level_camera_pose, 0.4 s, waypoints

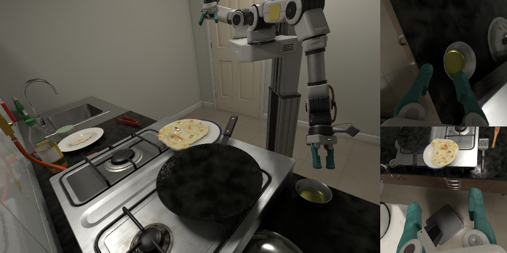R 94 -2 1091, -30 73 -61, -90 0 44, 72. L 357 444 457, -15 77 -62, -94 -31 -15, 33. Camera 534, -7 47 88, 99 15 0
R523499523470573439410500544072 L589611364485577438406469485033

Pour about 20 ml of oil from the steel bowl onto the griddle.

R523500523 L588618359484577438406469485033
